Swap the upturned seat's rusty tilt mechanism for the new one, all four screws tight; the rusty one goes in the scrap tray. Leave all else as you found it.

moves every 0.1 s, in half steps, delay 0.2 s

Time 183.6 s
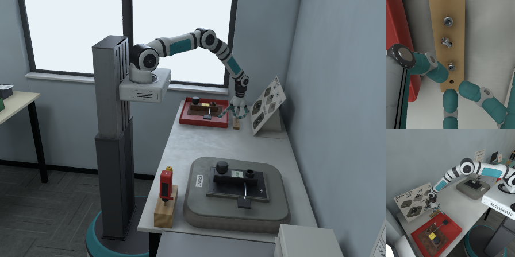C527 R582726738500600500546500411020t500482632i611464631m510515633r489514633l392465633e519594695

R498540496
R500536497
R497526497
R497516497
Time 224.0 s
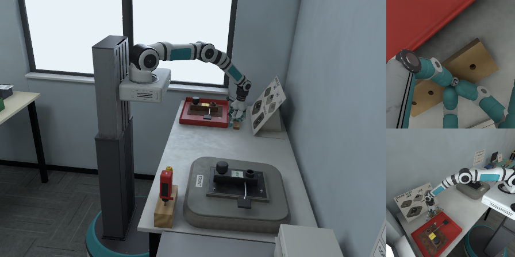C527 R582735746491600501599509486008t500489632i606466635m508511632r493510632l392465634e520612697

R498498496
hold
R498498493
hold
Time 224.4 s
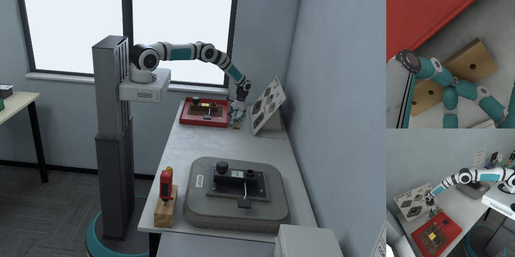C527 R582735746491600501599509486008t500489633i606466635m508511632r493509632l394466636e520612697

R498498493
Rt500501500
R498498496t500501500m499500500
Ri507497494m499500501l493497494
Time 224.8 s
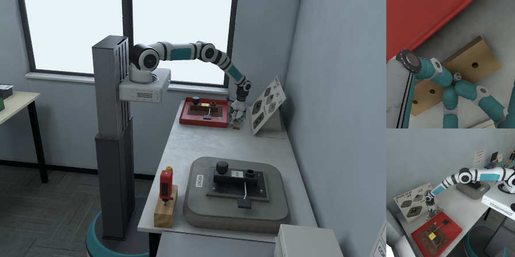C527 R582735745491600501599509486007t500489632i606466635m508510632r493509632l394466635e520612697

Rt500504501m497497501r503497501
hold
Rt500505500m496496500r503496500
Rt500498500m499499499r501500499l497499497
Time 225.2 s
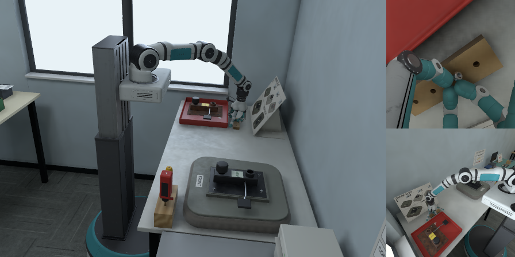C527 R582735745491600501599509486005t500491632i611464631m507509633r493509633l391464633e520612697

R498496499t500493499m501502499r499503499
R498494499t500488498m503505498r497506498
R497486497t500491499m503506499r497506499
R497480497t500496500
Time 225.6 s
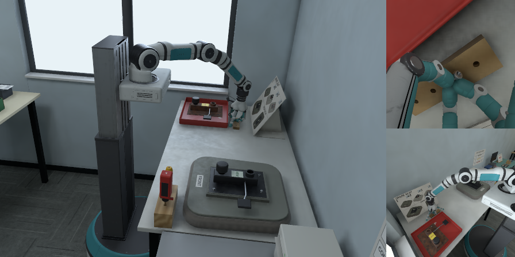C527 R583735745491600501599509486004t500491633i613463629m507508634r493508633l389464631e520612697

R496476505
R495476512
R495484512
hold
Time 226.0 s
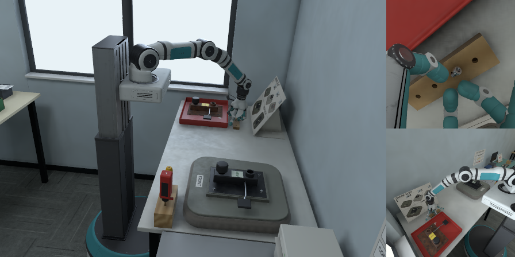C527 R582732745491600501599509486018t500483632i613463629m510513633r490513632l389464631e520609697

hold
hold
R496504502503490500500
R495512506503484500500
